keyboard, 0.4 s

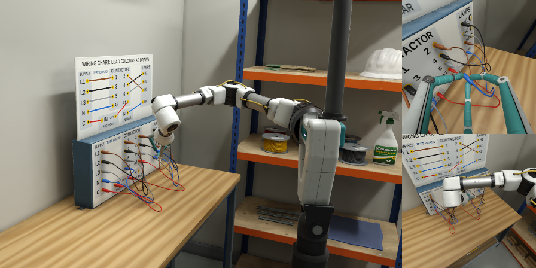R -161 502 1670, -17 65 74, 87 45 -20, 15, tips 0 -21 200, 10 2 196, -10 2 196. Base. Camera 1525, 1 24 97, 100 -5 0

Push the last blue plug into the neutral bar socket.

> a26 f81 w30 i8 q11 l3 x15
